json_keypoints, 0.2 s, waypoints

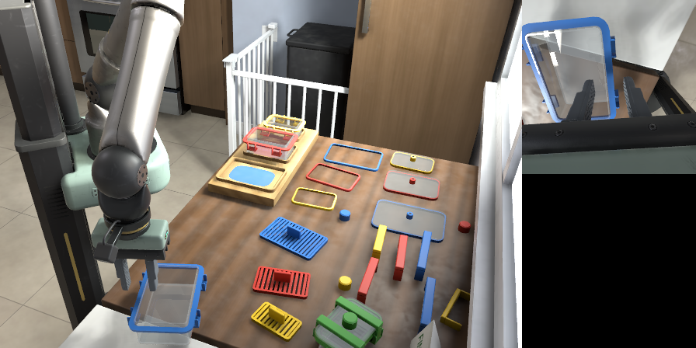R -1 -458 77, 0 0 -100, -91 41 0, 36. Base. Camera -36 -1087 686, 31 78 -55, 93 -37 1
{"arm": {"points": [-1.0, -458.9, 197.0, 24.3, -469.8, 77.0, -26.6, -447.1, 77.1]}, "base": [0.0, 0.0, 0.000]}

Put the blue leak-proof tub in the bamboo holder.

{"arm": {"points": [-1.3, -458.5, 174.9, 23.9, -469.5, 54.9, -27.1, -447.0, 55.0]}, "base": [0.2, 0.0, -0.001]}
